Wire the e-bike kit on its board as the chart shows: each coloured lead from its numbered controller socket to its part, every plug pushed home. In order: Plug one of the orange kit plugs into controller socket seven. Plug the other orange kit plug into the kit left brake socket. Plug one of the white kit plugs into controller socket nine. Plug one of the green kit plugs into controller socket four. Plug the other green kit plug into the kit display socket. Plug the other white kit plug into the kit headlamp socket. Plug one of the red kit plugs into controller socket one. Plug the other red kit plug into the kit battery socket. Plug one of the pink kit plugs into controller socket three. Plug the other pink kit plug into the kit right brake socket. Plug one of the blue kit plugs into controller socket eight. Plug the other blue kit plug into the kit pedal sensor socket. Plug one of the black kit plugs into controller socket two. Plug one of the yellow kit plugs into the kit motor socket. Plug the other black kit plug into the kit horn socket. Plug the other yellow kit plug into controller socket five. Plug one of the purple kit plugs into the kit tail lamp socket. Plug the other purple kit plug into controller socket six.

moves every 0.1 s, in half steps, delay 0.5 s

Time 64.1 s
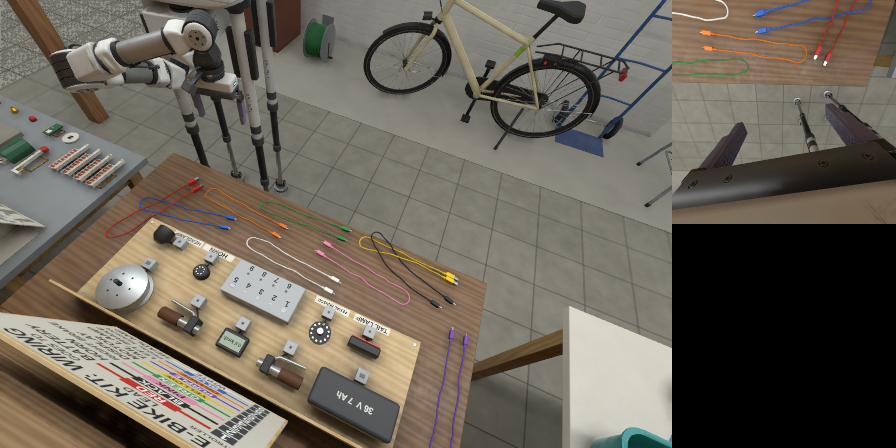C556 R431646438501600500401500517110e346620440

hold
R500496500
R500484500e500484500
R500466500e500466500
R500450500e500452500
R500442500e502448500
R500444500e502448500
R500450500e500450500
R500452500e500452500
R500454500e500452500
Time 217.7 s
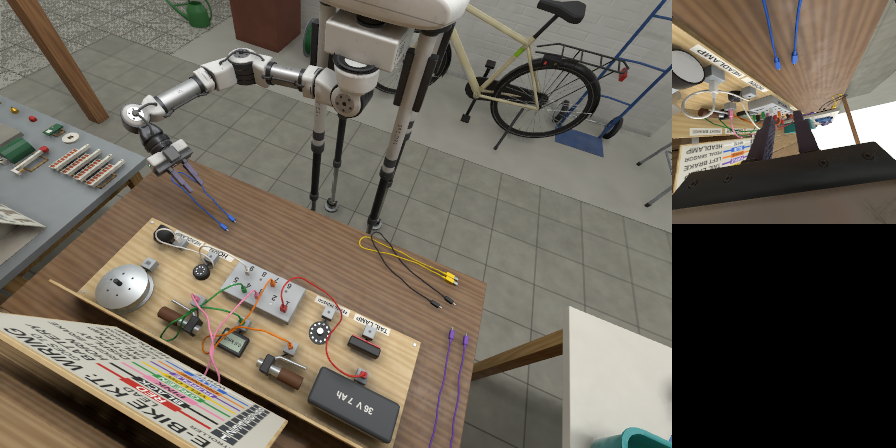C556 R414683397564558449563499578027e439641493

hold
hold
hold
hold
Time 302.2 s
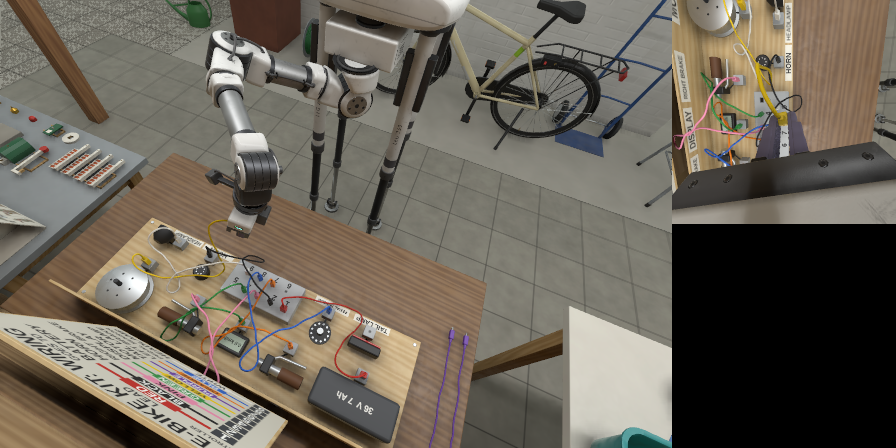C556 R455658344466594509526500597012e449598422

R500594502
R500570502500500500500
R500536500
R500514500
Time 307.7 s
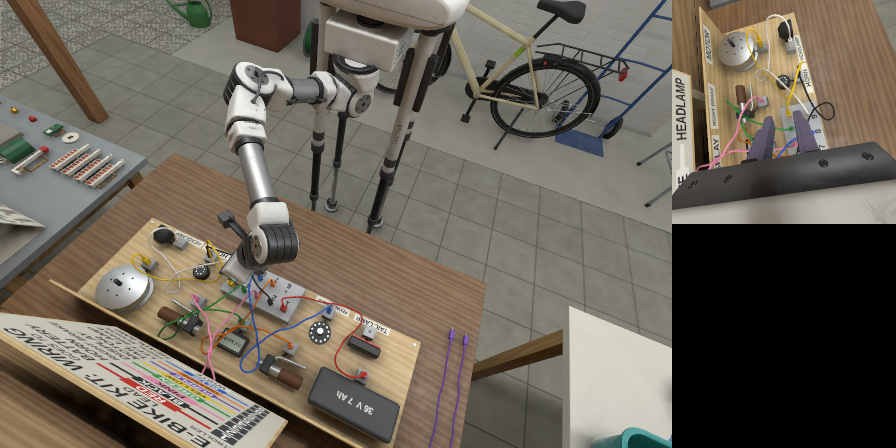C556 R454662330448582524542500591027e461600403

B500501500
B501504500
B502509500
B503514500
R502502498 B504520500
B505524500
B506529501
B507532501
B508536500
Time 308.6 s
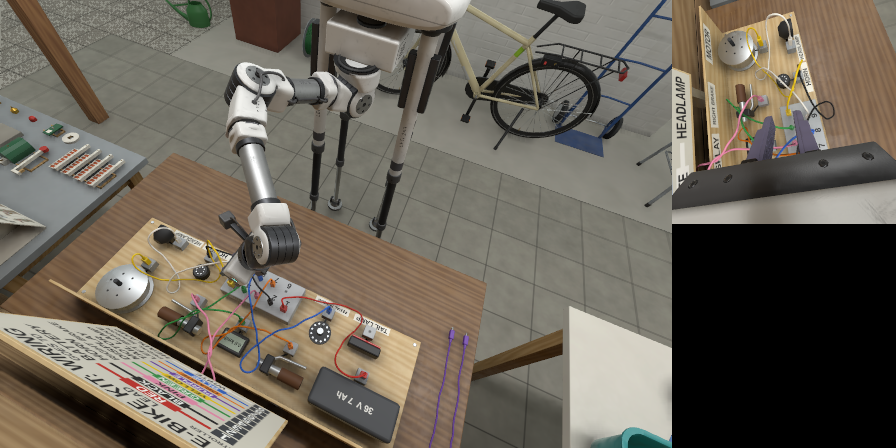C556 R456662329449582524542500591027e463600402

B508539500
B509542500
B509544501
B510545501
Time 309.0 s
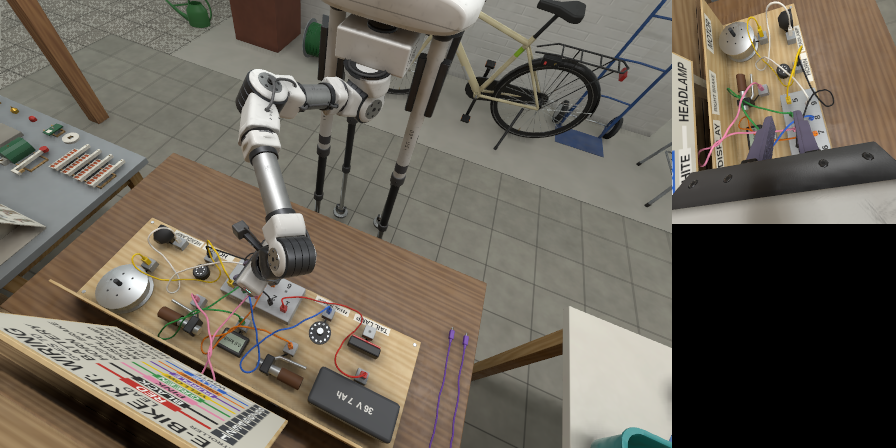C556 R465663323448582524542500591027e473600395

B510546501
B510547500
B510547500
B510547500
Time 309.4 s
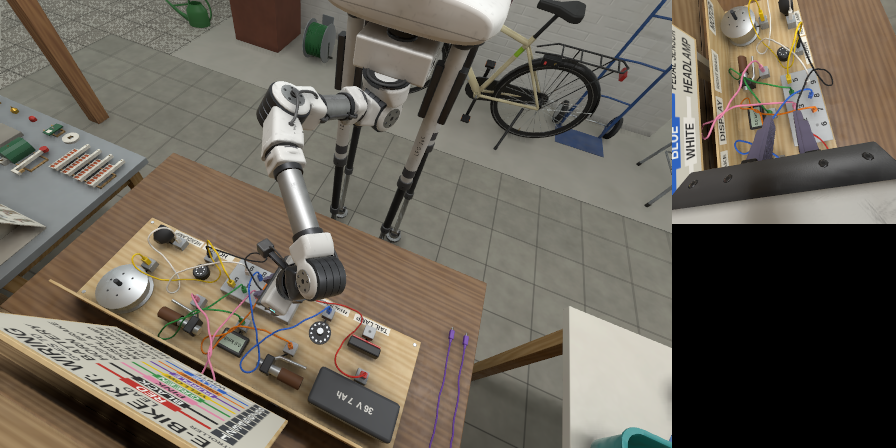C556 R478663313448582524542500591027e486600385

B510545501
B509543501
B508541501
B508538500
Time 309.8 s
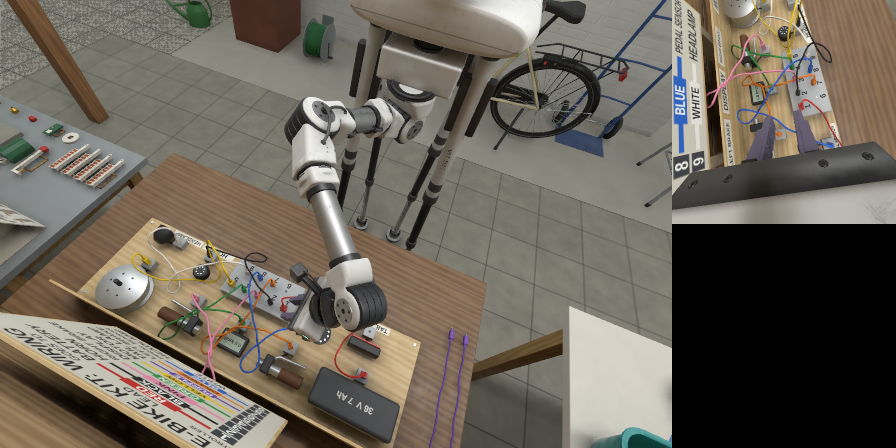C556 R494663302448582524541500591027e502600373

B508535500
B507531500
B506527500
B505522500
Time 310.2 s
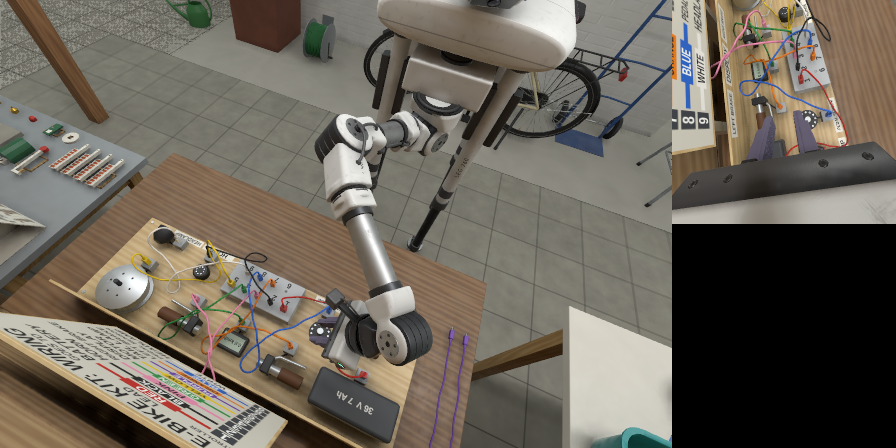C556 R509663291448582524541500591027e517600362

B504518500
B502513500
B501508500
hold
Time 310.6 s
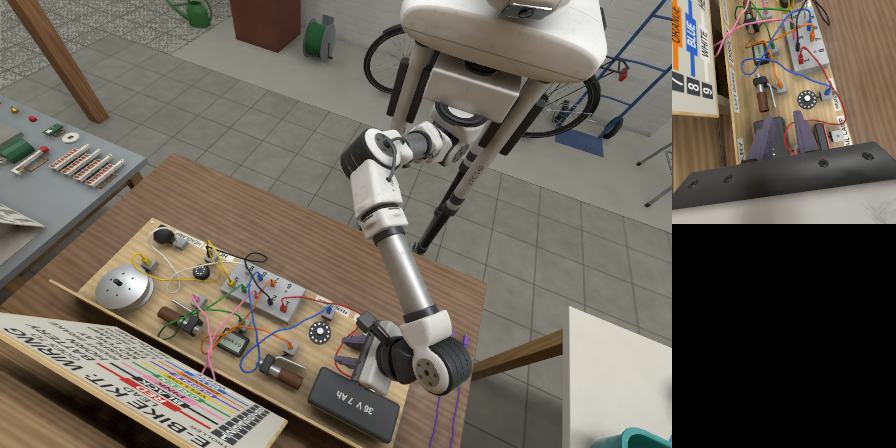C556 R520663282448582524541500591027e527600355

hold
hold
hold
hold
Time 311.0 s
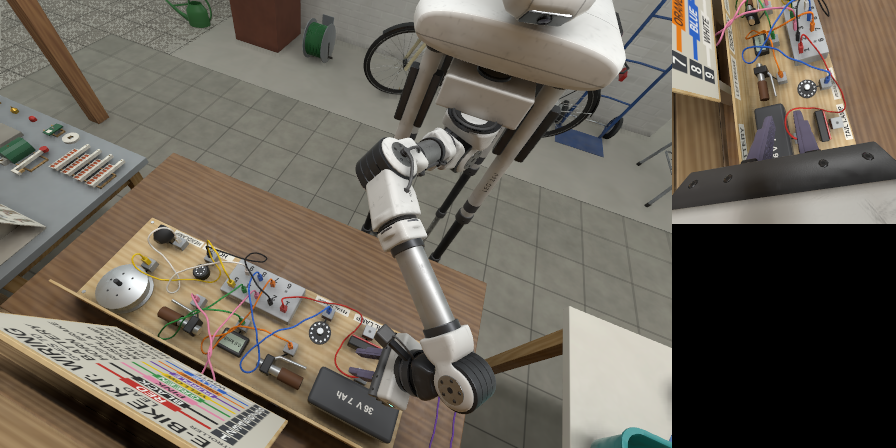C556 R526663278448582524541500591027e532600351

R524494501497494493500
R550490505495484487500
R574482508491472475500
R584482510489462465500
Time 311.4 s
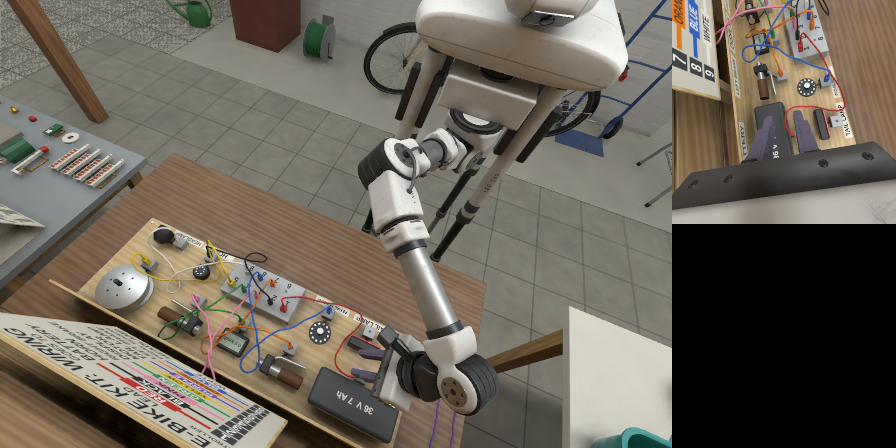C556 R526663278448582523541500591027e532600351

R590482510491456457500
R592484510495456456500
R592486510498456454500
R592488510502456455500
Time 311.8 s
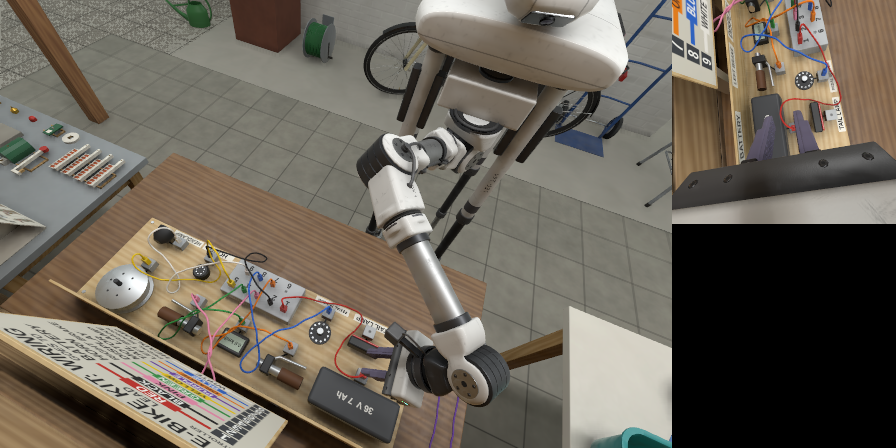C556 R535661279454587516532500595027e531598355

R592492510504456456500
R590498510508454457500
R588510511512454456500
R584522510516456456500
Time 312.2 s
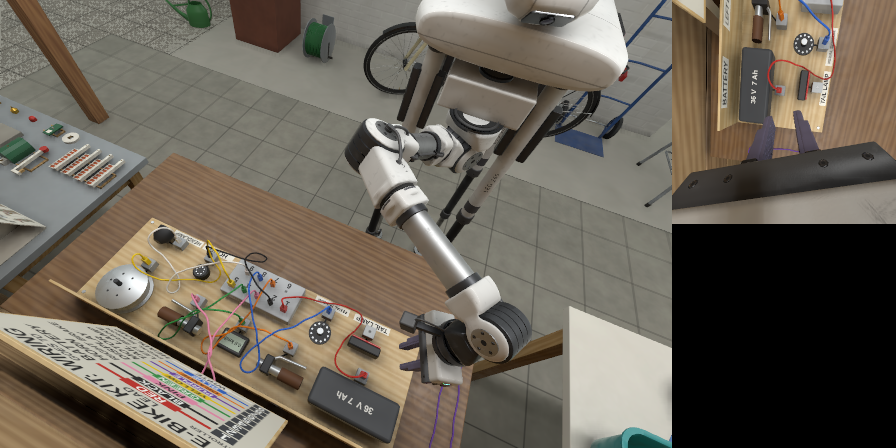C556 R553657281478598501502500600027e525599362

R576538509517456459500
R570548507519456461500
R564558508523456462500
R558564507526456465500
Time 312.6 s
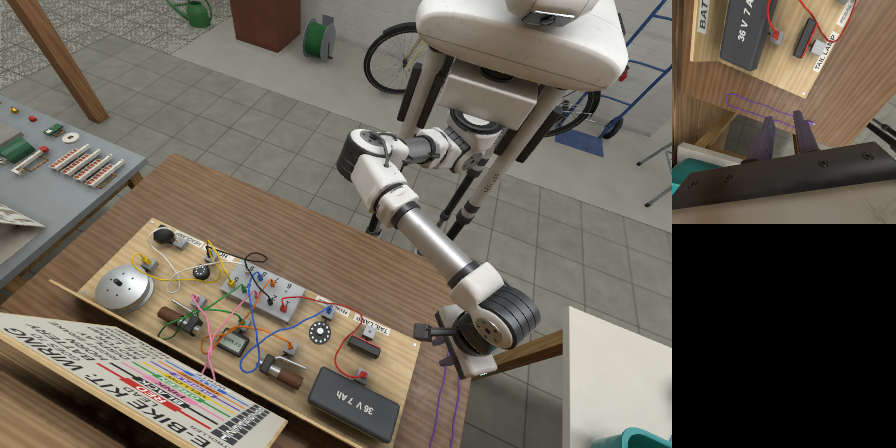C556 R571656283508600503470500595027e522607361

R552568505530456468500
R548570505531456470500e559560435
R546572506535456473500e575534431
R544572504534456475500
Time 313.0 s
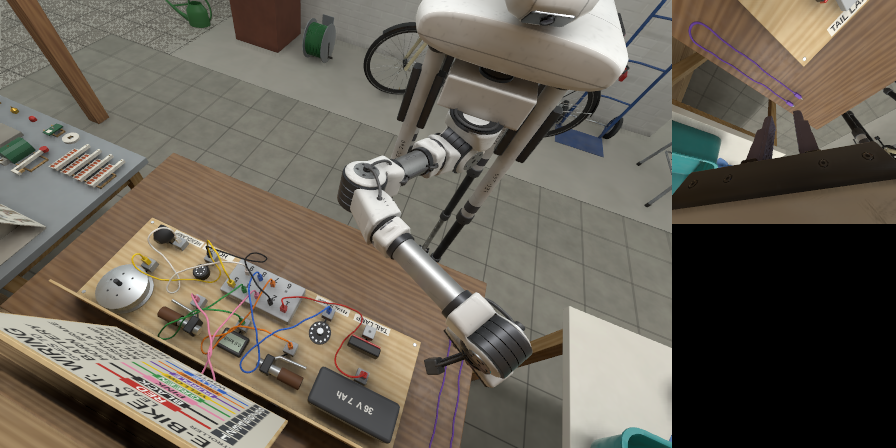C556 R585665285531592522442500582027e524622352

R543572501533458479500e604516427
R536572502530462484500e609512434
R527560500520476492500e586508456
R518554502511488496500e555520475
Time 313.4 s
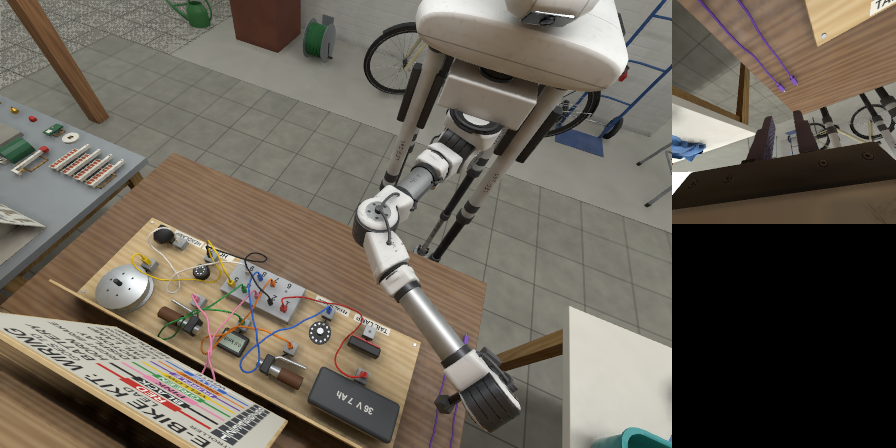C556 R595679286539576552420500560027e536634339

R508532502e523510489
R502514500500498500500e506502499
hold
hold
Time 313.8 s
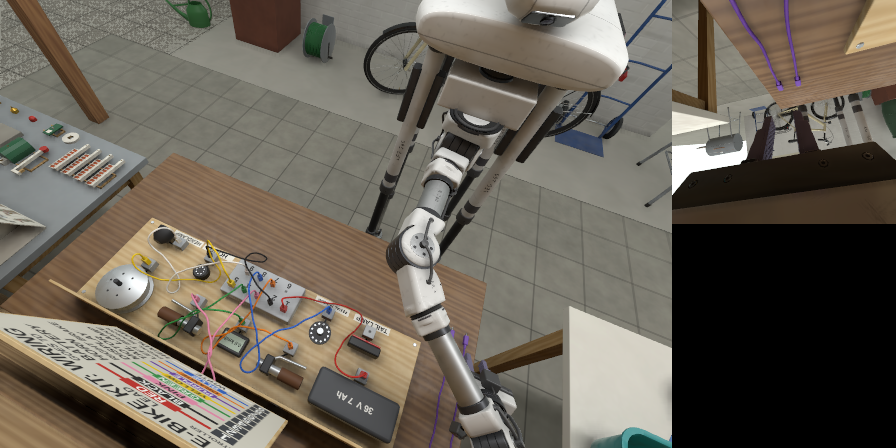C556 R602693287531559575408500538027e555638327

hold
R507504516
R515510536
R523518561500498500500
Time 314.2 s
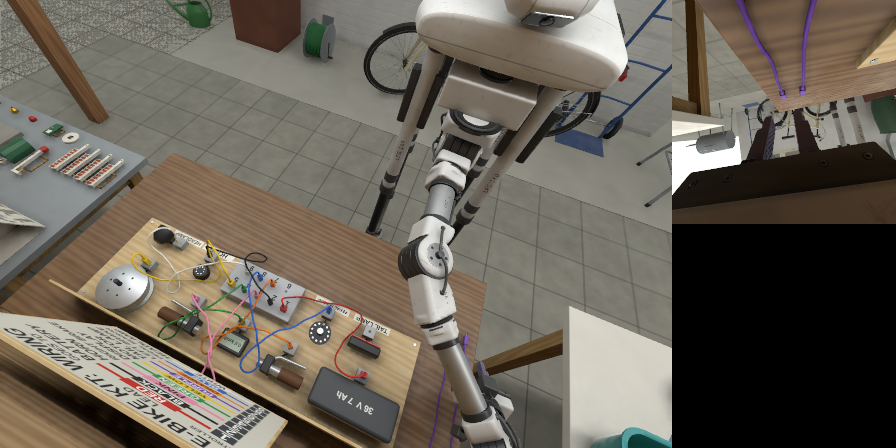C556 R603697287530557577407500536027e559640325

R527528572
R525544563e465510521
R517554545500500498500e483518511
R509548525e495522505
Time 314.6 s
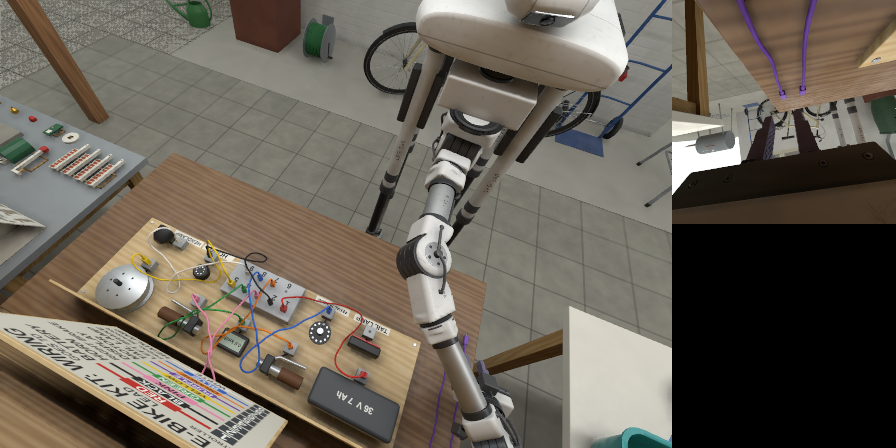C556 R605698290529557576407500536027e555640327

R502536509
R500522502
R500516500
hold
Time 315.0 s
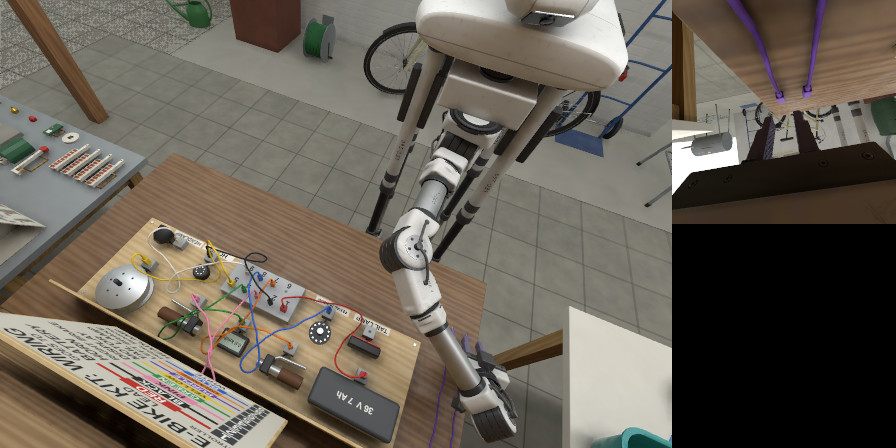C556 R610706302529557577406500535027e548641330

R500504498
hold
R500504498500500500473
hold
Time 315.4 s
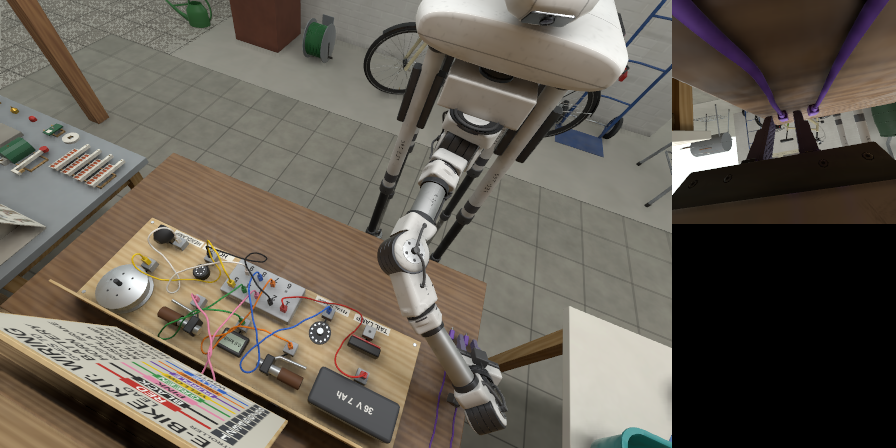C556 R610711303529557577406500535027e549645331

hold
hold
hold
hold
hold
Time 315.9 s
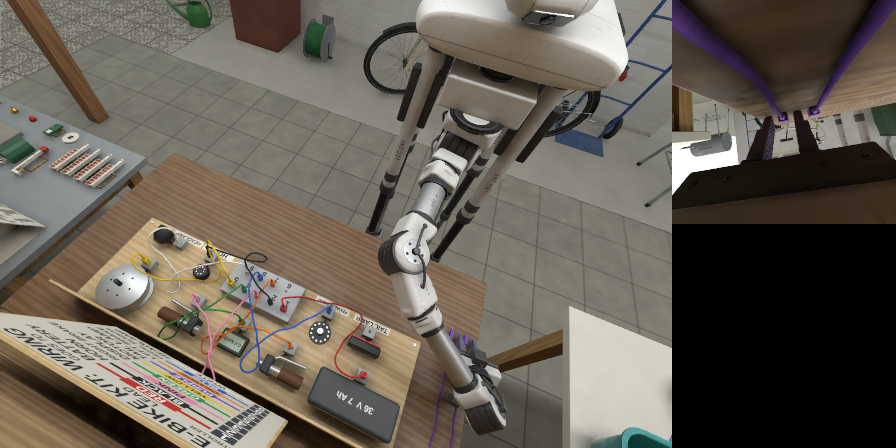C556 R610711303529556577406500535027e549645331

hold
R498476500
R492446500495502503500
R479410502482508508500
R467392503468514513500e428388548
R456384503457518519500e424366565
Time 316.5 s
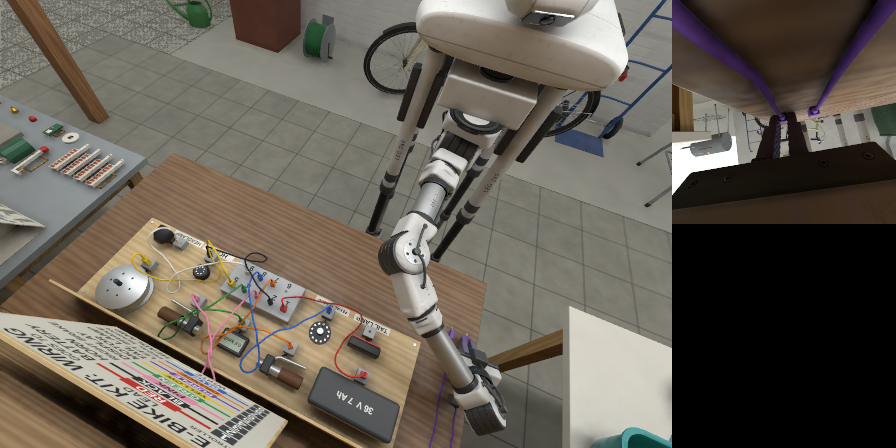C556 R610711303529557577406500535011e549645330

R454388504452520522500e431366579
R452390504452520524500e443370590
R450392503453520526500e449402591
R444398504455520529500e450444587
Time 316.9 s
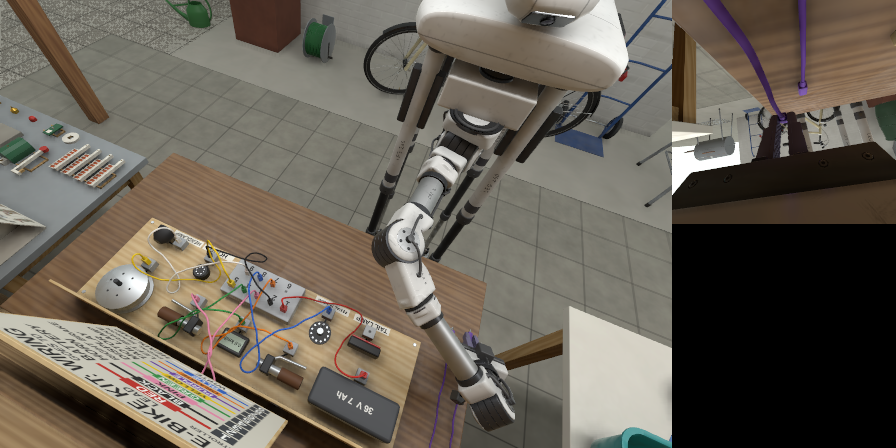C556 R606696303529567568408500540011e540632336

R434406504454520531500e449478583
R416422502456520533500e451492581
R401442503457520536500e457488585
R389468502459520538500e459498583
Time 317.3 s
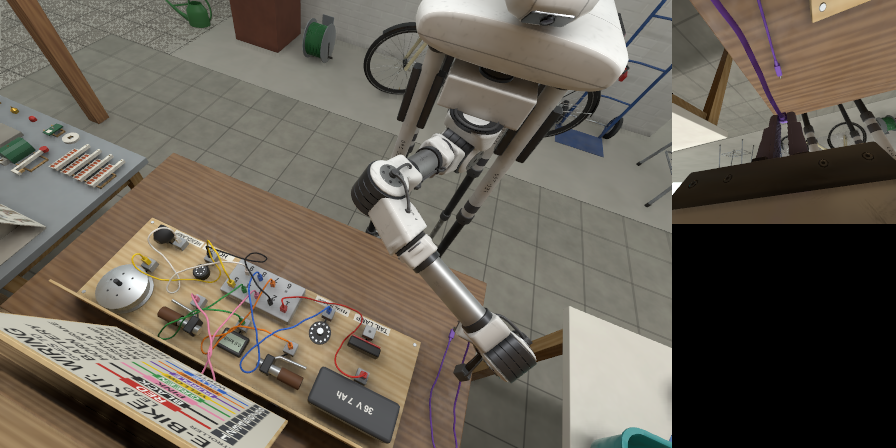C556 R597674304523590538415500552011e528606353

R383486503459520538500e466492587
R379504502461520538500e471496586
R379514502462520541500e471514575
R387540502464520543500e475528556
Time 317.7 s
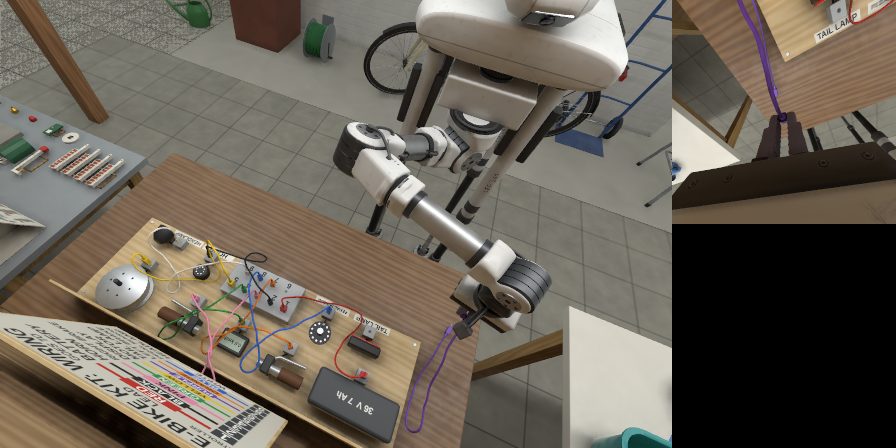C556 R580658305505600505423500564011e518603370

R402568501466518544500e481526539
R434598502477514532500
R465616502486508517500
R487624501
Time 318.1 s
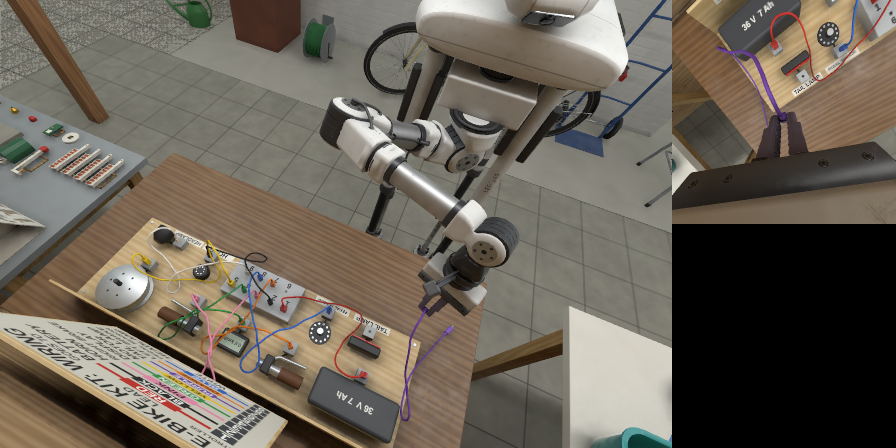C556 R556657305477595479433500574011e512603387

R496618501
R502594500e495554478
R504568501e495542487
R502536500e497524493
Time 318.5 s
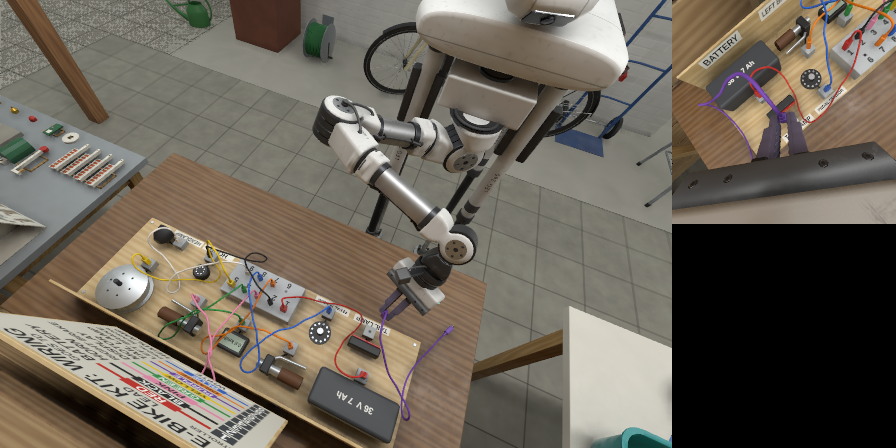C556 R542674305454582467442500581011e509610391

hold
hold
hold
R500508500
